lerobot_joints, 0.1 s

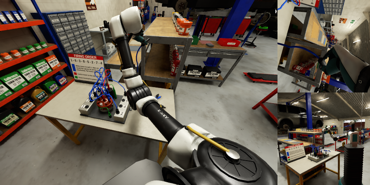R joints 69 3 81 -32 -93 -49, 601 -392 555, 10 -81 -58, 99 13 0, 6, tips 16 32 124, 15 63 125, 6 45 63, -10 43 56, -22 42 51. Torso joints 435. Base. Head -30 42. Camera 67 -45 725, 64 -37 -67, -50 -87 0
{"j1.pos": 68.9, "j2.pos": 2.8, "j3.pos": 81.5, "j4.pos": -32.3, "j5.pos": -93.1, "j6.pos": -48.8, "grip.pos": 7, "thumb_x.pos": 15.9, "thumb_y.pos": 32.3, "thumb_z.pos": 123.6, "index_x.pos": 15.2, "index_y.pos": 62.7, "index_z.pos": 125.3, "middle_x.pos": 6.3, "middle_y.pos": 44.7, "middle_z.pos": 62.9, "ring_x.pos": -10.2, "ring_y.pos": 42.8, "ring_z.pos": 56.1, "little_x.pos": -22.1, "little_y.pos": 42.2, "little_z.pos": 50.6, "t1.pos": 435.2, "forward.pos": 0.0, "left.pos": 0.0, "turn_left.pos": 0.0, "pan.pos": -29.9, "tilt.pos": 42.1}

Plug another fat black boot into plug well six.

{"j1.pos": 76.4, "j2.pos": 2.5, "j3.pos": 76.2, "j4.pos": -29.8, "j5.pos": -92.4, "j6.pos": -53.2, "grip.pos": 0, "thumb_x.pos": 21.8, "thumb_y.pos": 72.0, "thumb_z.pos": 102.0, "index_x.pos": 25.2, "index_y.pos": 19.8, "index_z.pos": 99.3, "middle_x.pos": 6.3, "middle_y.pos": 44.7, "middle_z.pos": 62.8, "ring_x.pos": -10.6, "ring_y.pos": 42.2, "ring_z.pos": 55.7, "little_x.pos": -21.7, "little_y.pos": 42.2, "little_z.pos": 50.4, "t1.pos": 435.2, "forward.pos": 0.0, "left.pos": 0.0, "turn_left.pos": 0.0, "pan.pos": -29.9, "tilt.pos": 42.1}
